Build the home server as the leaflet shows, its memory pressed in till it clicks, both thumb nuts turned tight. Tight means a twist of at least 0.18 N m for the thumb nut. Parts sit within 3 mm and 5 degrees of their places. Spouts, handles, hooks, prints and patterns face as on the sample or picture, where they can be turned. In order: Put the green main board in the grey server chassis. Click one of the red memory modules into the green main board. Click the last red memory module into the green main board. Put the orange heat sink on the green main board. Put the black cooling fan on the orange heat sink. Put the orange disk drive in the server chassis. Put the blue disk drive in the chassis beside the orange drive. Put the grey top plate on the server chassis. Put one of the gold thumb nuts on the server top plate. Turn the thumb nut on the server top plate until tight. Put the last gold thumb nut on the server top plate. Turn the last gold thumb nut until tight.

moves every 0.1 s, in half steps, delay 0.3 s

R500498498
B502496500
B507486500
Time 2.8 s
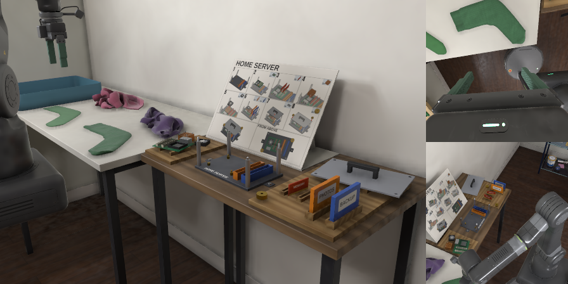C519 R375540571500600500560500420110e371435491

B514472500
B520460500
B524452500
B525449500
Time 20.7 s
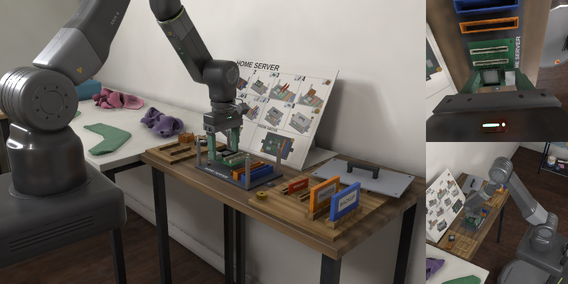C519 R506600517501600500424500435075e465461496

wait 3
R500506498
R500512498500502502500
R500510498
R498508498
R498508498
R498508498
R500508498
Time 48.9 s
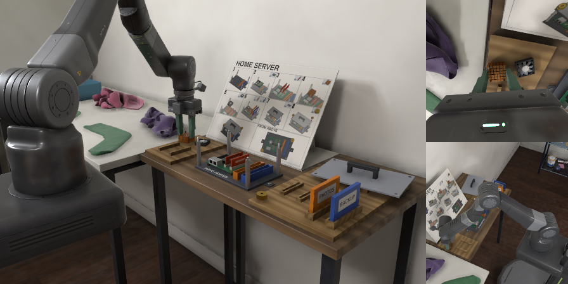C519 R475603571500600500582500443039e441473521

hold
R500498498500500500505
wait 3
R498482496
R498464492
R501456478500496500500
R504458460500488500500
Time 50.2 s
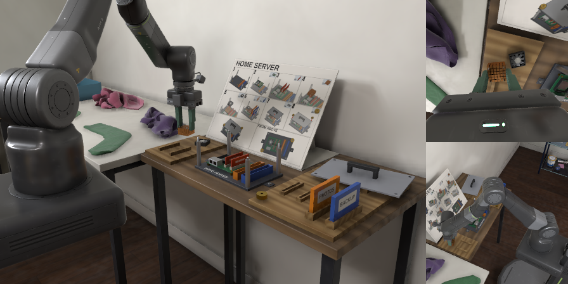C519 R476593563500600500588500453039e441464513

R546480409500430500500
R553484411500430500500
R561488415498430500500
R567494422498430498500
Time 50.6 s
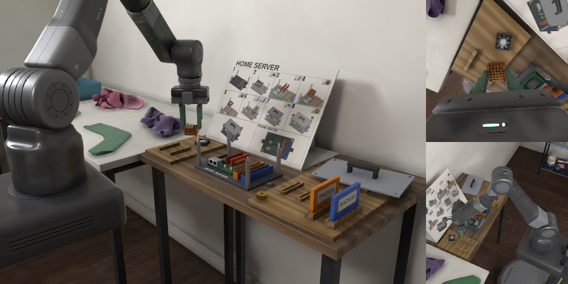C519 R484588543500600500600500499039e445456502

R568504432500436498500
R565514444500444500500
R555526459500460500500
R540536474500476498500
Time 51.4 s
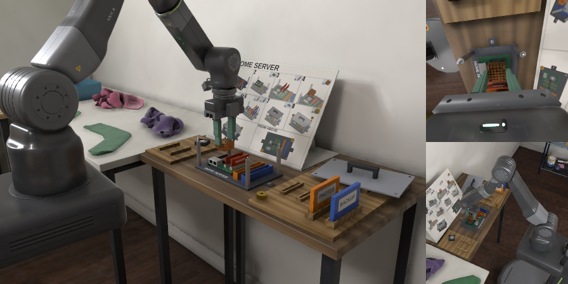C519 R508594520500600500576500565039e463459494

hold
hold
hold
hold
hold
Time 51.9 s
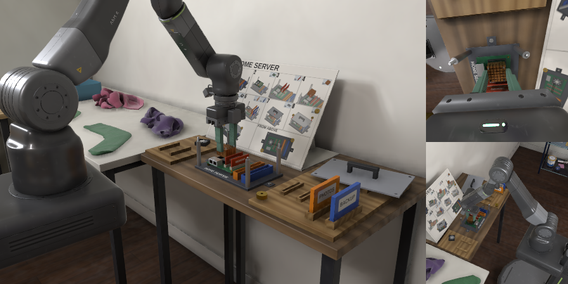C519 R508597520500600500576500565039e464461495

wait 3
R500504498500502498500
R502510498
R500510500
R500508500
R498506498
R498506498
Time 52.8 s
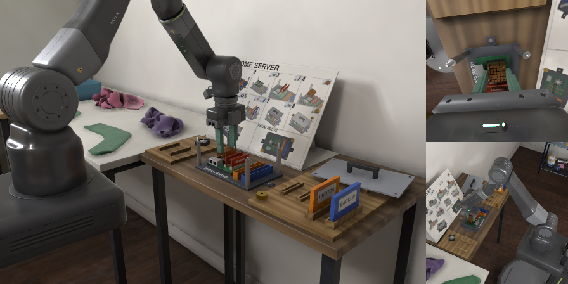C519 R509598520500600500576500565039e465462496

R498508498
R500508498
hold
hold
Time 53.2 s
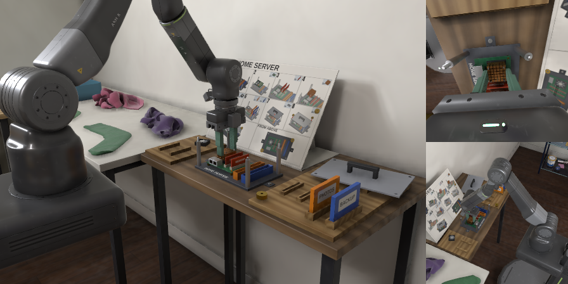C519 R508600520500600500576500565039e465463497

hold
R498502500498500498512
hold
hold
hold
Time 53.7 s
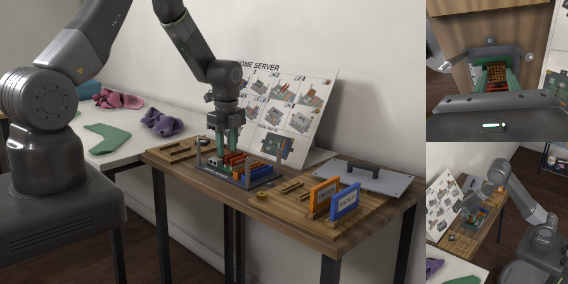C519 R509601520501600499576500565039e465463497

hold
hold
hold
hold
R498478498
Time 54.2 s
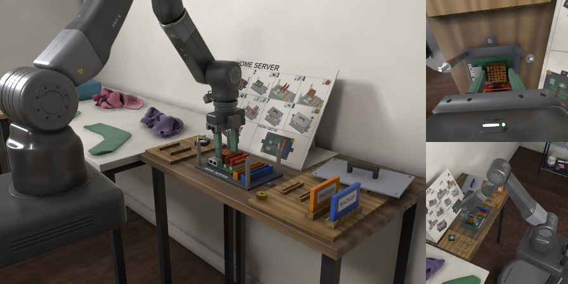C519 R509601520501600499576500565051e465463498

R494456500
R484448507502496500500
R471452516502492500500
R456458531500486500500
R443466549500478502500
R442476565500474502500
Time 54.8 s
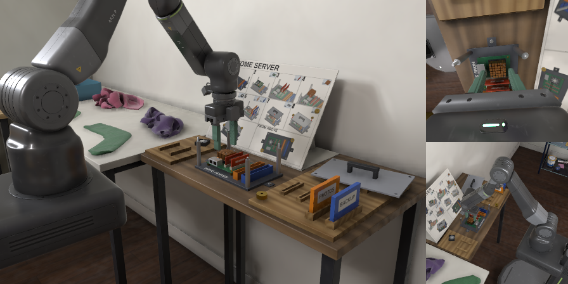C519 R506593522501600500575499566051e459457494

R445488577500472500500
R455498585502472500500
R467506590502472502500
R481516589502472502500
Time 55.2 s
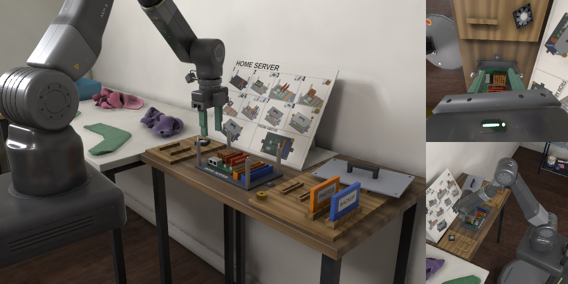C519 R495586533501600500563500578051e450455498

R491526580500476502500
R500536560500482500500
R505544542502488500500
R505542522
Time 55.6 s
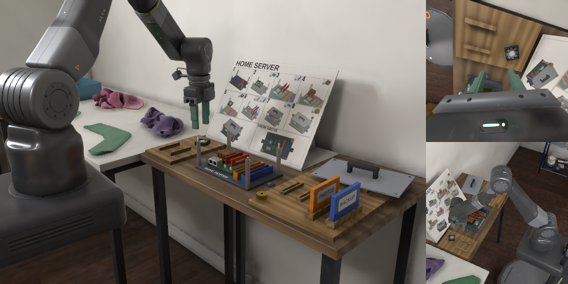C519 R488589553500600500545500589051e447462509

R502534508502498500500
R500518500
hold
hold
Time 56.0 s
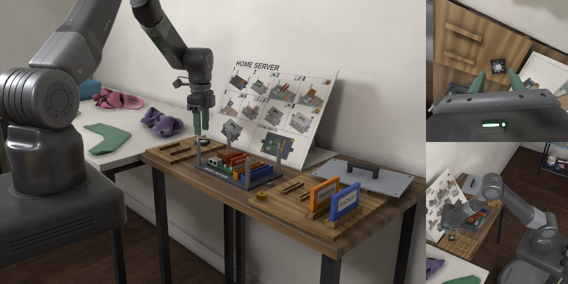C519 R489598562499600500538500592051e449470515

R500498498
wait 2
R500506498
R502516498
R502522498500502498500
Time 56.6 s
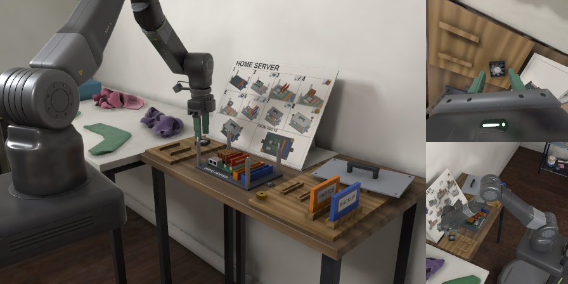C519 R489600562500600500538500593051e450471516

R502522496500502498497
R500518496
R500512498500500500500
hold
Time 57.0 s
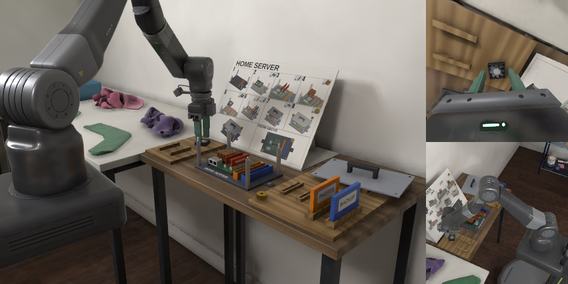C519 R490604562500600500539500592051e451473518

R498500498500500500497
hold
R500498498500500500497
hold
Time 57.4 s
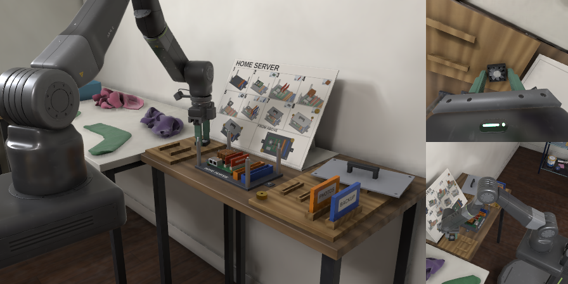C519 R490606562500600500539500592045e451474519

R500498498500500500497
hold
R500500496500500500497
hold
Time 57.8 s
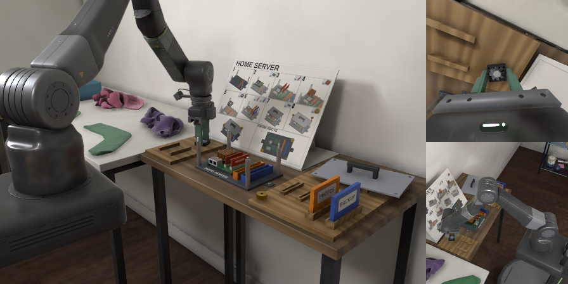C519 R490606562500600500539500592039e451475519

R500498498500500500497
R500498498500500500497
R498500498500500500497
R498498498500500500497
R498498498500500500497
R500500498500500500497
R500496498500500500497
R500482496500500500497
R498466494502500500497
R497458484502502500497
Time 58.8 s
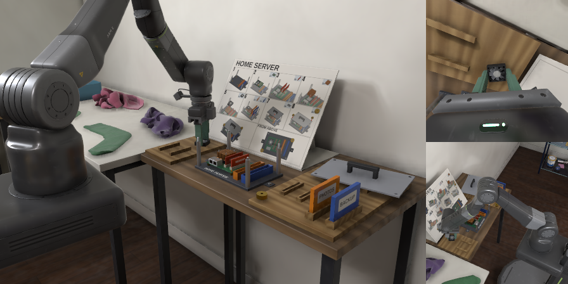C519 R490606562500600500539500592039e451475519

R496456468500506500497
R495460444500514500497
R499464424500520500497
R509468412500526500497
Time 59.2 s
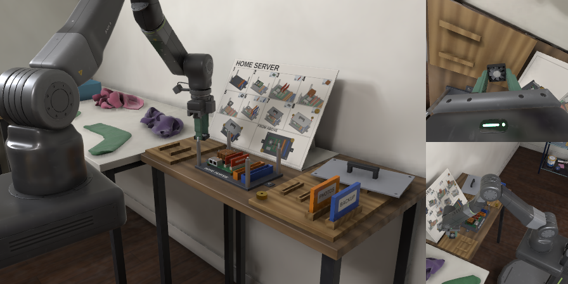C519 R489598558500600500541500591039e449468514

R521474409500530500497
R533480410500532500497
R545484415498530500497
R555488425498528500497
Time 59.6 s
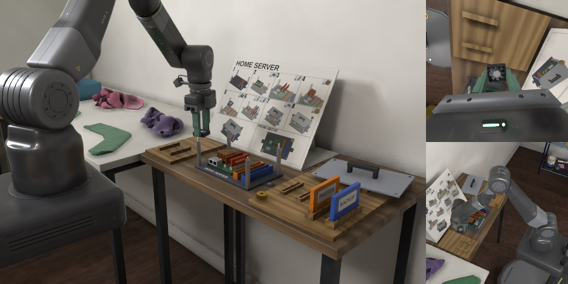C519 R491591541500600501557499582039e450458502

R556494437500526500500
R549504455500518500500
R540514470500510500500
R525522483
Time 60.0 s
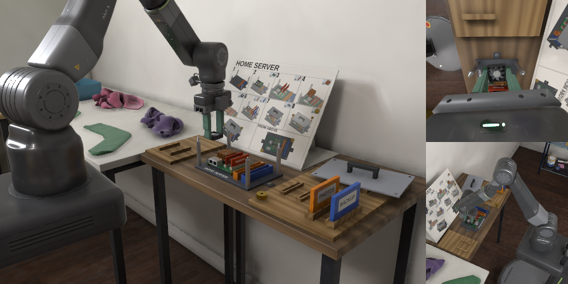C519 R503589524500600500573500568039e457455494

R510524493
R502516498
hold
hold
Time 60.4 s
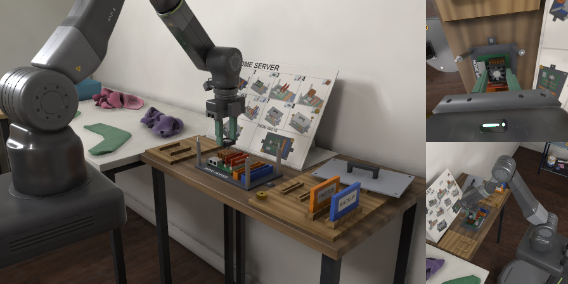C519 R509593520500600500576500564039e463459494

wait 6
R498504498
R498508498
R498508500
R498506500
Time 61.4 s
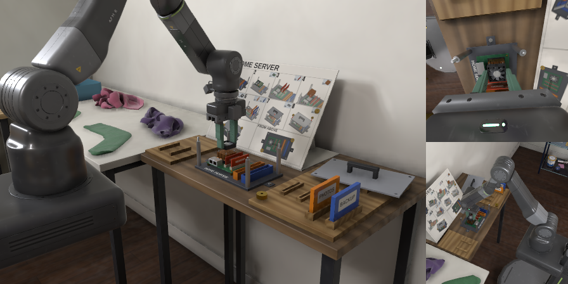C519 R509594520500600500576500565039e463459494

R498506498
R500508498
R500508498
R498506498
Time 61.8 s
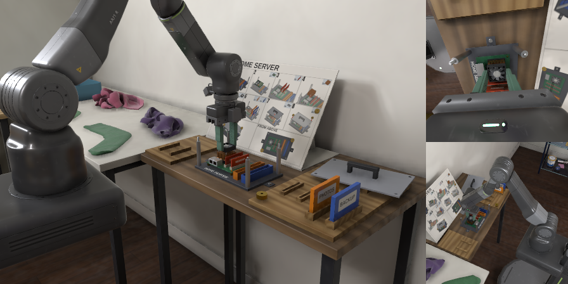C519 R508596520500600500576500565039e464460495

R498504498
hold
R498500500498500500500
hold
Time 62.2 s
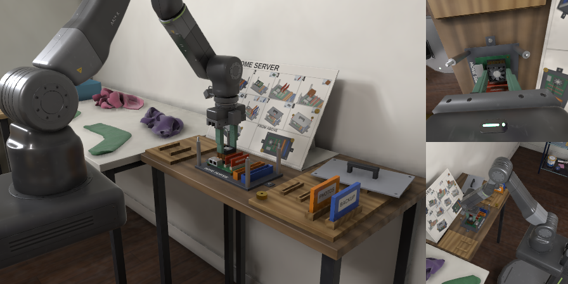C519 R509598520500600500576500565039e464461496

hold
R500500498500500500512
hold
hold
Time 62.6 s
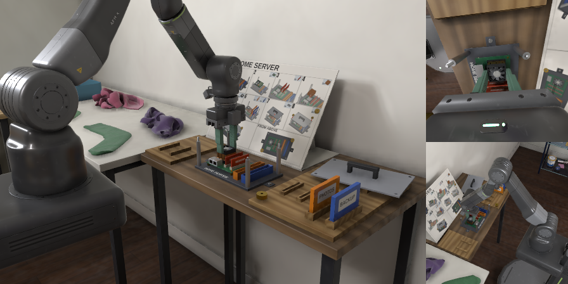C519 R509598520500600499576500565039e464461496

hold
hold
hold
hold
hold
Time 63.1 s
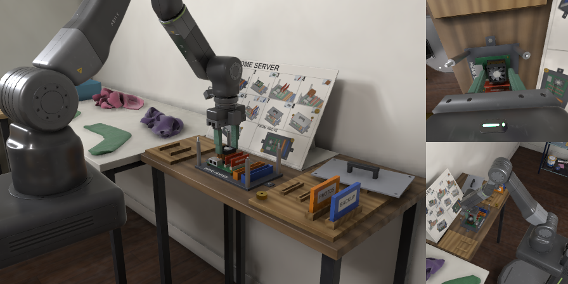C519 R509598520500600499576500565051e464462496

R498476498
R500452498500502500468
R502428494502506500500
R506414492500512500500
R515404487500522500500
R523404481500532500500
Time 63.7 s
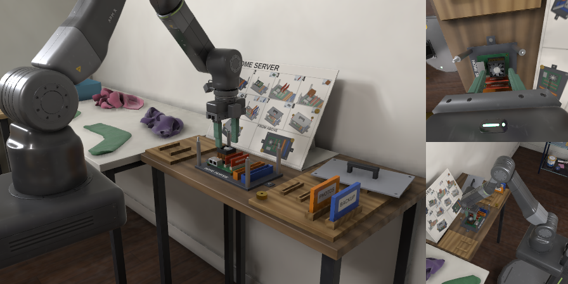C519 R509589520500600500578500563051e461456492

R532412472500538500500
R542424464500542500500
R551444453500542500500
R555462445500542500500
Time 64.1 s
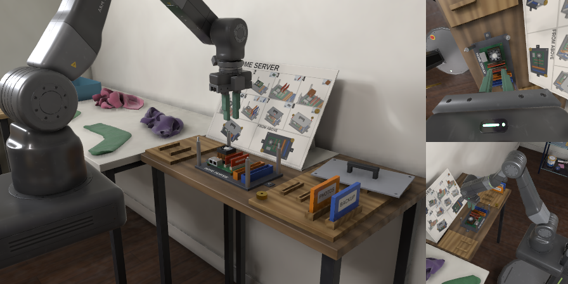C519 R514569516500600500590500544019e455448481

R560480435500542500500
R564496428500544500500
R565512422500546500500
R561522421500546500500
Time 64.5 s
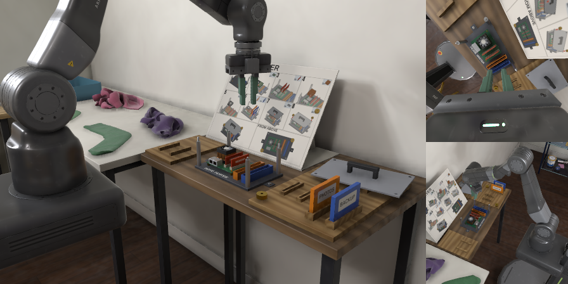C519 R526560505500600500599500514019e458446474

R555528419500546500500
R551532419500546498500
R549536419498546498500
R545536419498546500500
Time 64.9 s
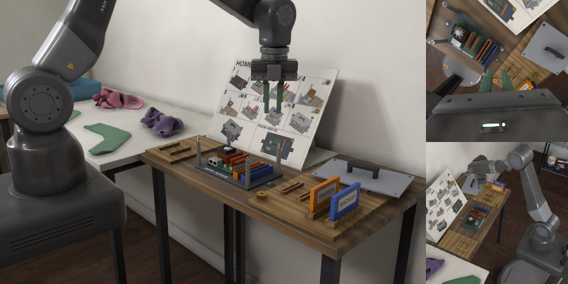C519 R540564488499600500598501478019e469450468

R543536416500546500500
R539536414500544500500
R535536412500538498500
R531534414500532498500
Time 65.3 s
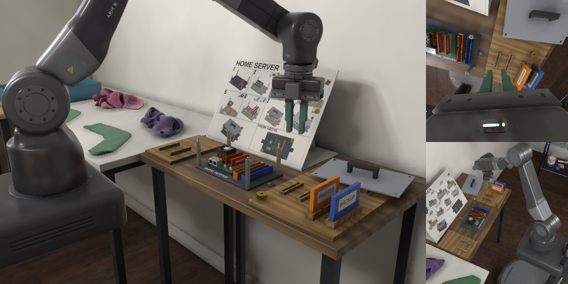C519 R551572470499600500584501446019e479455462

R525530423500522500500
R518528437498512500500
R508528458
R501526478
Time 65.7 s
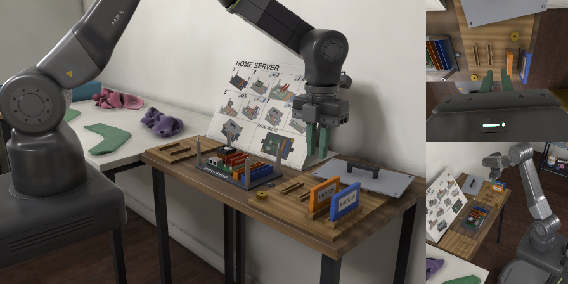C519 R558580451499600501569501427019e488461454

R498514492
R498504498
hold
hold
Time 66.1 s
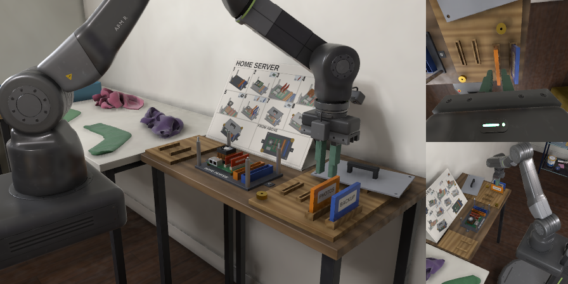C519 R560586445500600500567500426019e492465451

hold
hold
R496498502
R496498504
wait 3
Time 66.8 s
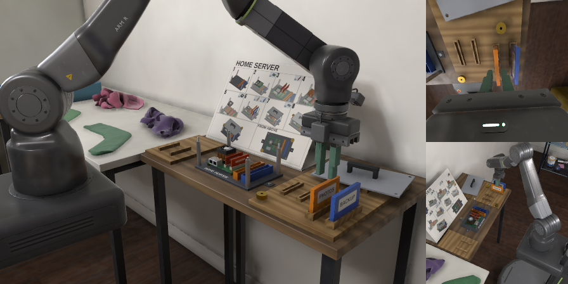C519 R560586445500600500567500426019e492464451

R498510500
R498522500
R498530500
R496530500500502500495
R496526500
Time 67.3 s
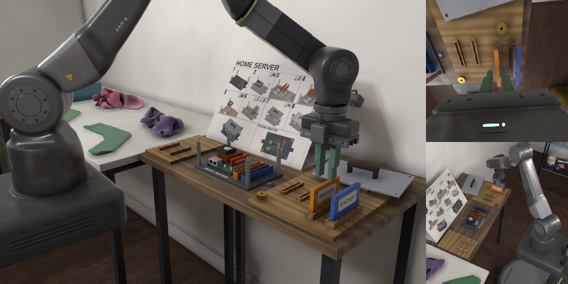C519 R560588445500600500567500426019e493466452

R498516500
R498506500
R498502500500500500495
R498500500500500500496
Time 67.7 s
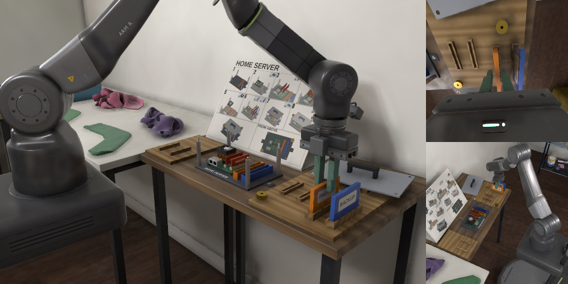C519 R560594445499600500567500425017e495469452

R498498500500500500496
hold
R496498502500500498497
hold
